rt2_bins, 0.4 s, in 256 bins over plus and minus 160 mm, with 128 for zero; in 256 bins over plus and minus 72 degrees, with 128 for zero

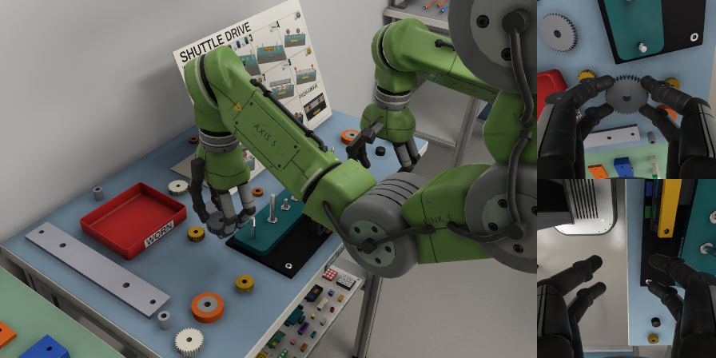R 305 -141 963, 0 -1 -100, 100 0 0, 53, tips 18 -35 147, 18 34 147, -18 35 147, -18 -34 147. L 460 141 966, 1 1 -100, -97 26 -1, 29, tips 19 23 146, 18 -22 146, -18 -23 146, -18 24 146. Base. Camera 35 637 1530, 45 -67 -59, -82 -57 2

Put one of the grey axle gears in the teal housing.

0 128 128 128 128 128 128 146 128 128 128 128 128 128 128 128 128 128 128 128 110 65 148 128 128 128 226 128 128 128 128 128 128 128 128 128 128 128 128 128 128 128
